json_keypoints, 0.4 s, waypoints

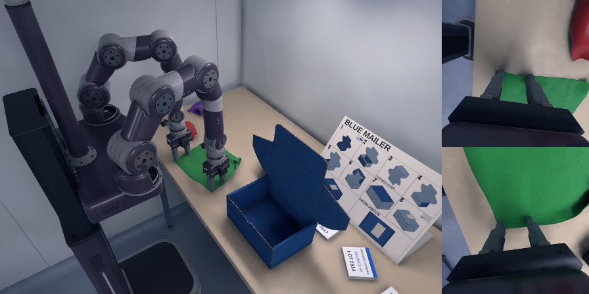R 356 -121 20, -1 0 -100, 98 18 -1, 47. L 315 109 13, 0 0 -100, 99 11 0, 48. Base. Camera -64 -870 951, 38 65 -66, 85 -53 -3
{"right": {"points": [356.5, -121.2, 140.0, 323.0, -127.3, 20.2, 388.6, -115.6, 19.8]}, "left": {"points": [315.5, 109.1, 133.3, 348.8, 112.7, 13.2, 281.6, 105.0, 13.4]}, "base": [0.0, 0.0, 0.000]}

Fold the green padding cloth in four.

{"right": {"points": [355.1, -121.5, 135.7, 322.8, -127.7, 15.6, 388.3, -115.7, 15.8]}, "left": {"points": [316.8, 109.6, 131.0, 349.0, 113.3, 10.6, 281.7, 105.6, 11.4]}, "base": [0.0, 0.1, 0.000]}
